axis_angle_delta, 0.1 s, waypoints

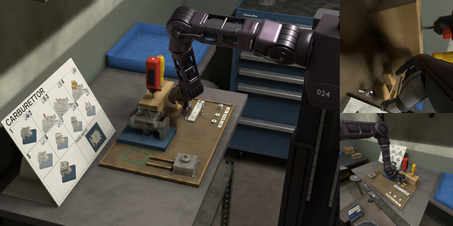R -100 -547 935, -61 10 -79, -17 -99 0, 38, tips 12 4 105, 13 74 106, 5 37 62, -9 34 55, -18 33 50. Base. Camera 1548 127 2002, -78 -34 -53, -41 91 1

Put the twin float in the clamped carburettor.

position: 0.0 0.0 -0.7; rotation: 0.88 -0.46 0.10 0.4; gripper: 3.8; thumb: 0.0 0.0 0.0; index: 0.0 0.0 0.0; middle: 0.0 0.0 0.0; ring: 0.0 0.0 -0.1; little: 0.0 0.0 -0.1
base: 0.0 0.0 0.0
